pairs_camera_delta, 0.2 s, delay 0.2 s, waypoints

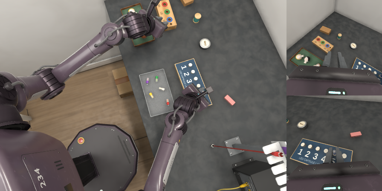R 268 -18 899, 56 -28 78, 61 78 -16, 10. L 78 -298 815, 51 -35 78, 72 67 -17, 20. Camera 1741, 0 -20 -98

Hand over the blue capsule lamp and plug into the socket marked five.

R: position x=-1 y=+0 z=-2 rotation rx=+0.0 ry=+0.1 rz=-0.1 grip=-10 | L: position x=-1 y=-1 z=+0
